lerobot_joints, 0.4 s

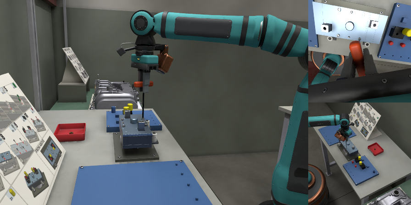R joints 13 -9 96 0 93 129, 549 -110 1085, 0 -1 -100, 62 -79 1, 17. Camera 450 753 1241, 7 -97 -23, -100 -8 3
{"j1.pos": 12.6, "j2.pos": -8.9, "j3.pos": 95.7, "j4.pos": -0.3, "j5.pos": 92.9, "j6.pos": 129.2, "grip.pos": 16}

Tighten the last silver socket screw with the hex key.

{"j1.pos": 12.7, "j2.pos": -8.8, "j3.pos": 95.3, "j4.pos": -0.3, "j5.pos": 93.3, "j6.pos": 168.5, "grip.pos": 0}
